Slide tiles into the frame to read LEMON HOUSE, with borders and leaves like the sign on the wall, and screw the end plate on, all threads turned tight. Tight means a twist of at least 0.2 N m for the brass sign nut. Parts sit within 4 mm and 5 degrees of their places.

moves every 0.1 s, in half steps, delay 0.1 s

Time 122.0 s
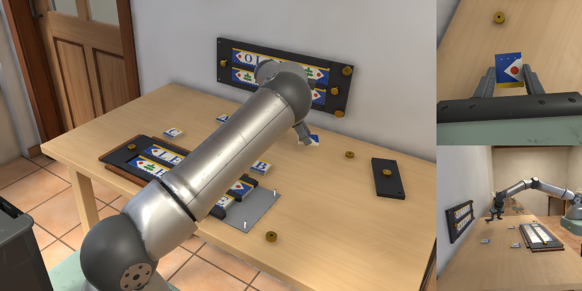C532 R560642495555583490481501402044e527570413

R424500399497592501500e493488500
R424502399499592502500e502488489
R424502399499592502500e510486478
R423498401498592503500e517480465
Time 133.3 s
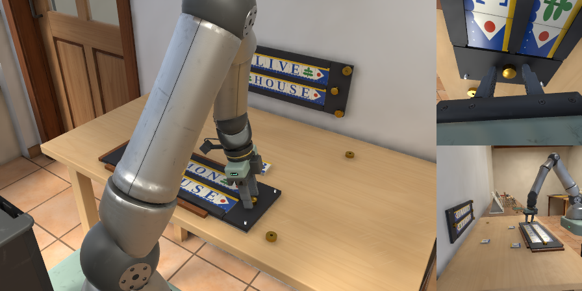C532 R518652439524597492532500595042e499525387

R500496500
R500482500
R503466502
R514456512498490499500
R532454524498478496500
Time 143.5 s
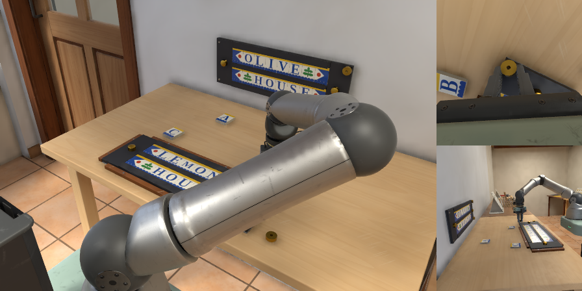C532 R534651450500600500486500401023e546563366

R498502499500610500500e478466511
R498502499500610500500
R500502500499610502500
R500502500500610500500e473468518
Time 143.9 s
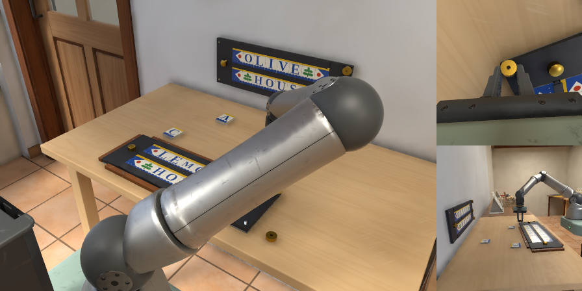C532 R534651450500600500416500445023e540554368

R499502502500612500500
R500502500500612500500
R499502502500610500500e469470520
R499504502500610500500
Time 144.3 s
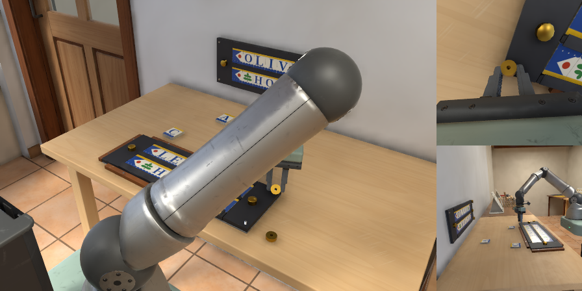C532 R534651450500600500404500528023e533546373

R499504502502610501500
R499504502500610500500e466474521
R500504500500610500500
R500504500500610500500e467478523
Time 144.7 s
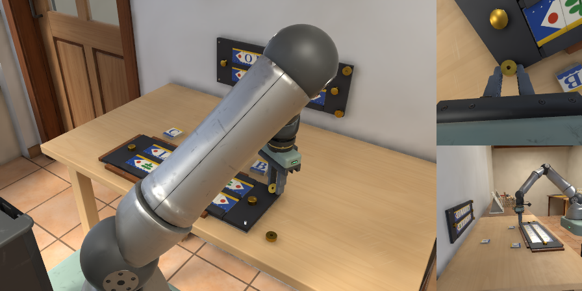C532 R534651450500600500458500591023e526540377

R499504502500610500500
R501504503500610500500e469482524
R502504501498610499500
R500504500498610499500e467486523
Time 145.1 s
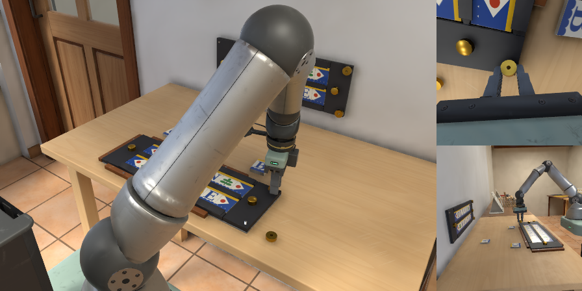C532 R534651450499600500541500591023e518535382

R500504500501610498500
R500504500501610498500
R500504500498610499500e474492523
R500504500497612501500e464492531
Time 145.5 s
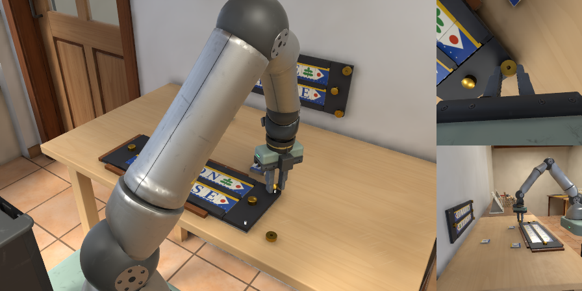C532 R534651450500600500592500539023e510532387

R501506498500610500500e437488549
R500506500500598500500e423492559
R501506498498578499500e420500564
R501506498498562499500e418508565
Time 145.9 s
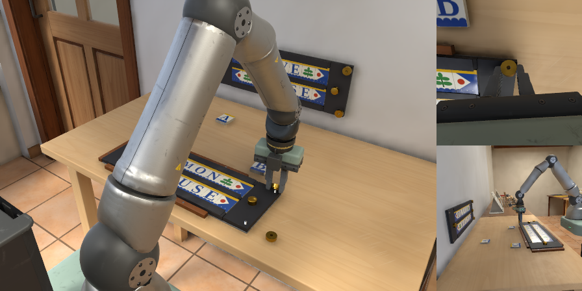C532 R534651450499600501588501453023e498529396

R500504500498536499500e445508547
hold
hold
hold
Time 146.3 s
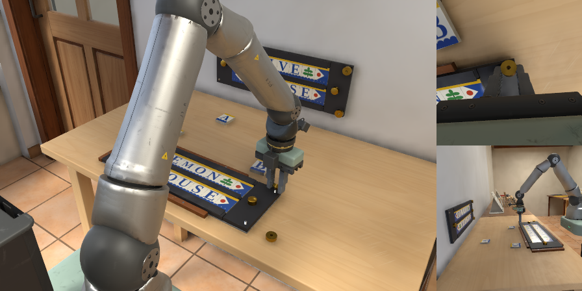C532 R534651450500600500575500434023e486530405

R498486499
R500470500500496500500e484490489
R502470504504480498500e481490492
R506480509507460497500e491492492
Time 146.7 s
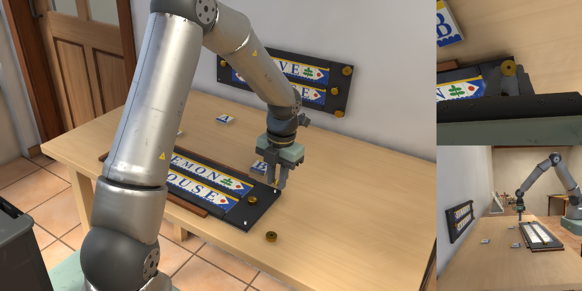C532 R534647450501600501577500436023e485529404

R514490515512434494500e514492480
R519498518517414493500
R521500519521402498500
R521500522523398501500
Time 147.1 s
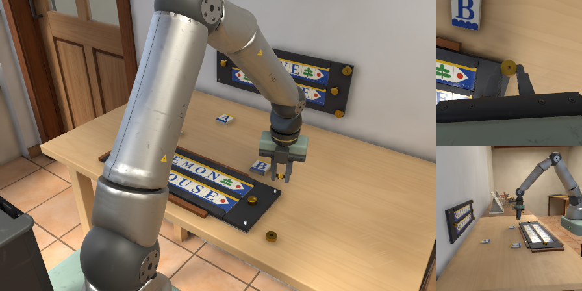C532 R537645453501599512599500486023e487527399

R521500522524398504500
R520500521522398508500
R521500522518398512500
R520502521516402516500
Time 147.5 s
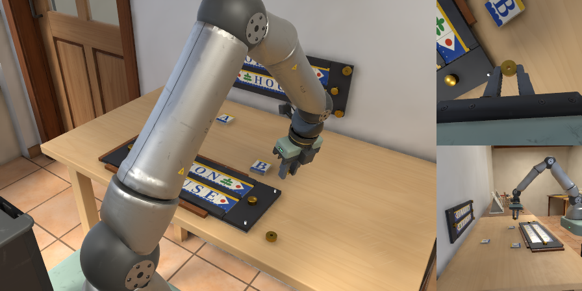C532 R542645458483596522579500561023e503530393

R517508517513418516500e576556506
R512514511508440513500e558552511
R507526507503468507500e535540512
R501534503502488501500
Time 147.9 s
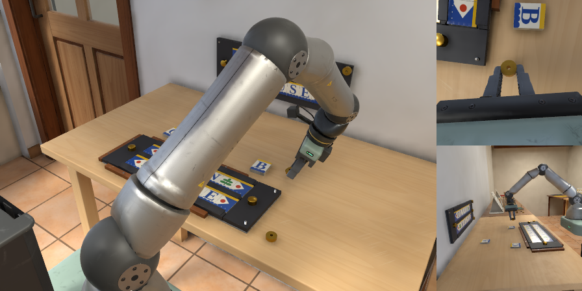C532 R545648462462591514535500594023e519542395

R500524500
R500508500500500500500
hold
hold
R501510498
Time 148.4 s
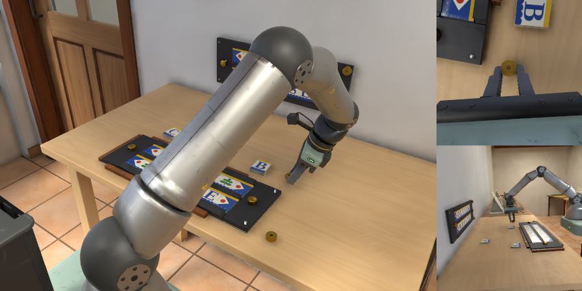C532 R545652462461591513533500595023e522546396

R500518500
R500518500
R500512500
R500508500
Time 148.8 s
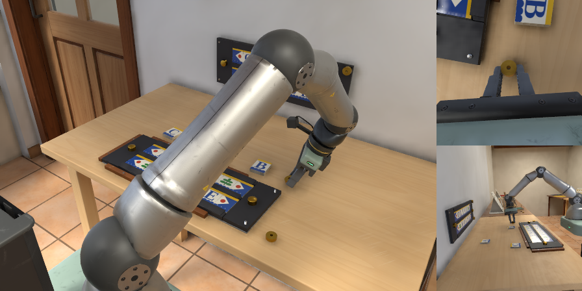C532 R545654462461591513533500595023e523547397

hold
hold
hold
R500500500500500500515
hold
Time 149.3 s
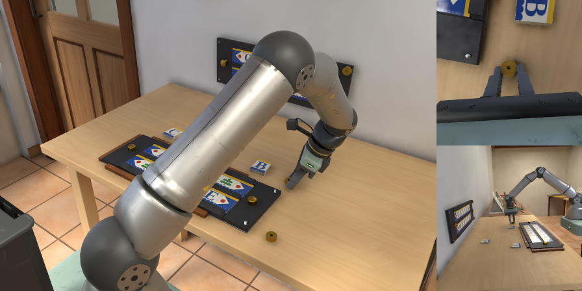C532 R545656462461591513533500595023e523548397

hold
hold
R500500500499500494500
R500500500494500484500
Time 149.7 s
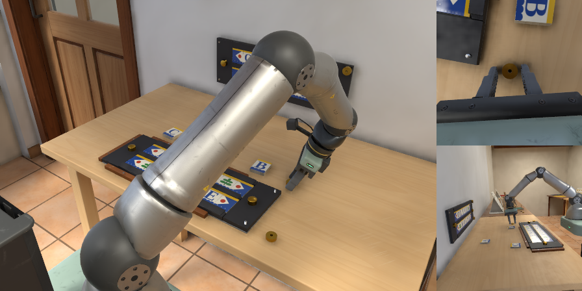C532 R545656462461591513533500595038e523548397

R498502499489500470500
R498504499484500457500
R500504500485500455500
R501500503488500465500
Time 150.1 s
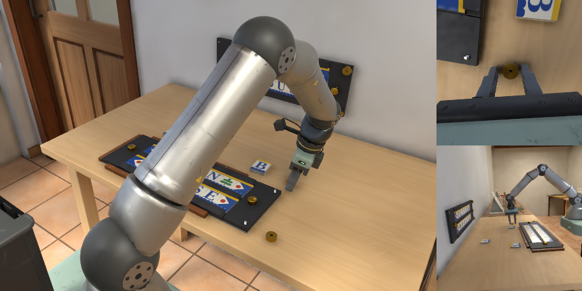C532 R545656461482598506533500595038e513542402

R502500501493500478500
hold
R500500500499500497500
hold
